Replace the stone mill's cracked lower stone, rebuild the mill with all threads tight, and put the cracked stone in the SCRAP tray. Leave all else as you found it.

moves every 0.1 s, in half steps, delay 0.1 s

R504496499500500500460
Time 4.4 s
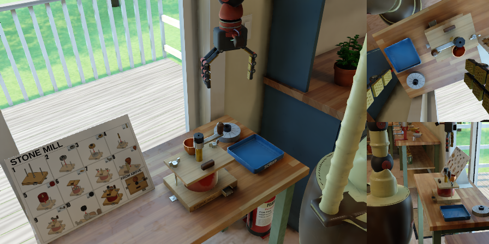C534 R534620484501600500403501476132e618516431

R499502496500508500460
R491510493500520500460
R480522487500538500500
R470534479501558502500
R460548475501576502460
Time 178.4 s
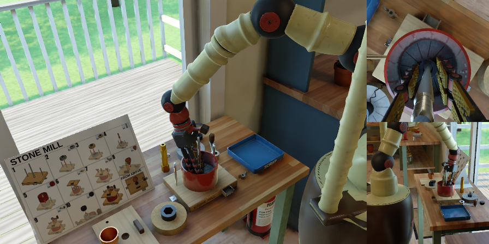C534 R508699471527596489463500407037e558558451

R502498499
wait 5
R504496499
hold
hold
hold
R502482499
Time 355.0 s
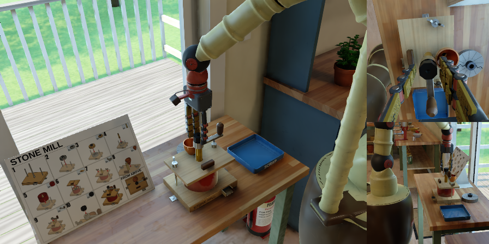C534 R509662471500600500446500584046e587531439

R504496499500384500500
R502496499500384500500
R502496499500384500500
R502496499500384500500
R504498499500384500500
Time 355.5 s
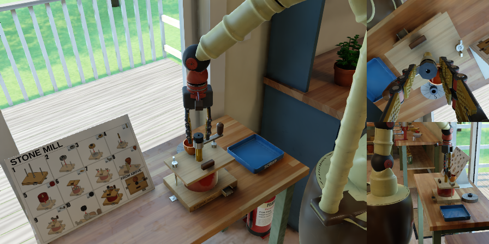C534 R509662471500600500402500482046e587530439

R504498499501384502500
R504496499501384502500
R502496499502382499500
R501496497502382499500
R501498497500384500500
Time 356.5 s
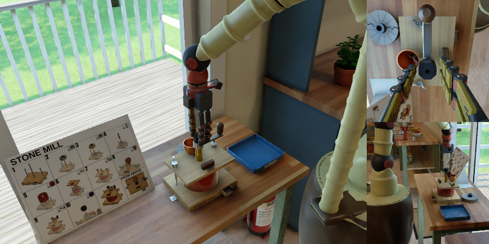C534 R509662471500600500569500427046e588530439

R501496497500392500474
R503498497500430500500
hold
R504496499
R502494499500500500500
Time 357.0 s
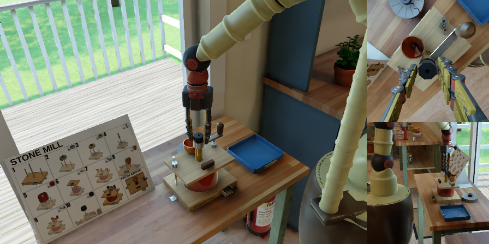C534 R509662471500600500598500482038e588530439

R502496499
hold
hold
hold
hold
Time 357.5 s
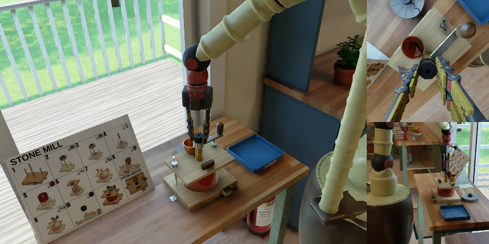C534 R509662471500600500598500482032e588530439

hold
hold
R504496499500548500500
R504496499500596500500
R504496499500614500500
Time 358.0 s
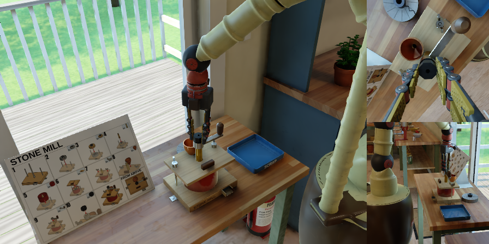C534 R509662471500600500592500460032e588530439

R504496499500616500500
R504496499500616500500
R504496499498616501500
R504496499498616501500
R504496499498618501500
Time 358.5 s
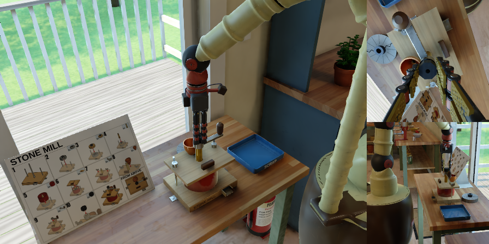C534 R508662471500600500520500402032e588531439

R504496499498618501500
R506496498498616501500
R506496498499616503500
R506496498499616503500
R506496498499616503500
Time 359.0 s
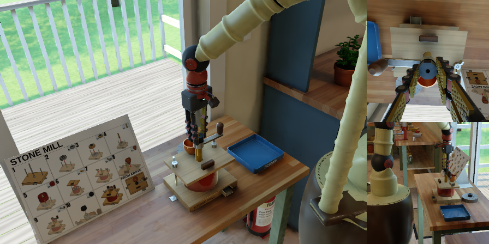C534 R508662471501600500417501444032e587531439

R505496496499616503500
R503496497499618503500
R503496497499618503500
R503496497501616502500
R503496497501608502500
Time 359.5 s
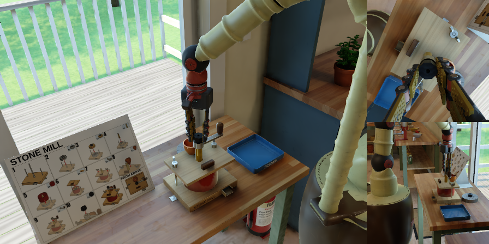C534 R509662471501600500411501546032e587531439

R503496497501570502500
R503496497501530502500
hold
hold
R503496497501504502518
hold
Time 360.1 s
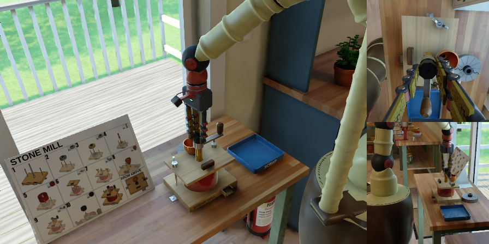C534 R509662471501600500436501576032e587531439

hold
hold
hold
hold
hold
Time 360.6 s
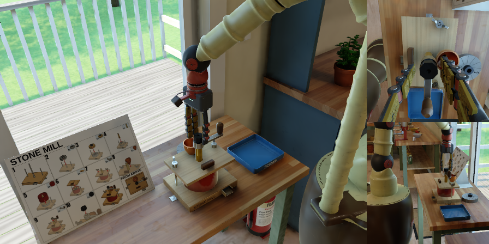C534 R509662470500600500437500577050e587531439

hold
hold
R504476499
R503454501500498500500
R501440508500488500500
R500444517499474496500
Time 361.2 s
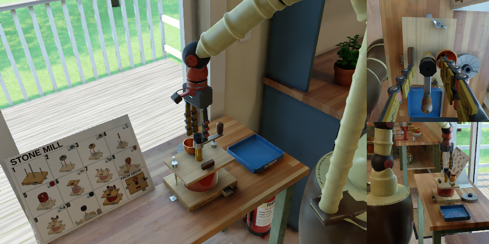C534 R509658471500600500436500577050e589529439

R497466531498458494500
R493494543495444493500
R490518556492428490500
R490532566492414490500
R488542573488404492500
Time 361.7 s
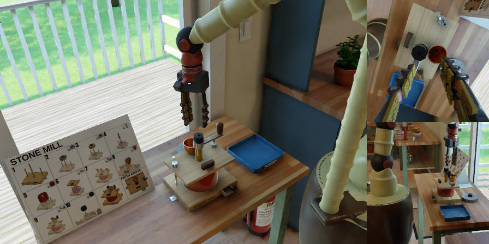C534 R507653480506600497410506544050e585531444

R491550575486400492500
R491564576482398492500
R489576575481400495500
R490590573480406497500
R491596566480414497500
